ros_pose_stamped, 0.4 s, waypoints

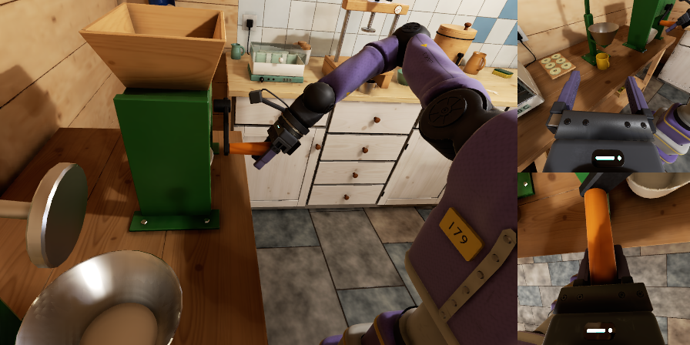R 325 -315 157, 63 12 -77, 0 -99 -15, 30. L 218 318 262, 73 -68 -7, -68 -71 -17, 68. Camera 414 183 521, -14 -77 -62, -99 11 9
right_pose: {position: {x: 0.3252, y: -0.3146, z: 0.1567}, orientation: {x: -0.940, y: 0.024, z: -0.333, w: 0.071}}
right_gripper: {position: 0.0297}
left_pose: {position: {x: 0.2181, y: 0.3183, z: 0.2623}, orientation: {x: 0.656, y: -0.325, z: 0.653, w: 0.194}}
left_gripper: {position: 0.0680}

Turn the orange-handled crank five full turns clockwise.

right_pose: {position: {x: 0.3264, y: -0.3009, z: 0.2538}, orientation: {x: -0.940, y: 0.024, z: -0.334, w: 0.067}}
right_gripper: {position: 0.0000}
left_pose: {position: {x: 0.2178, y: 0.3182, z: 0.2624}, orientation: {x: 0.656, y: -0.325, z: 0.653, w: 0.194}}
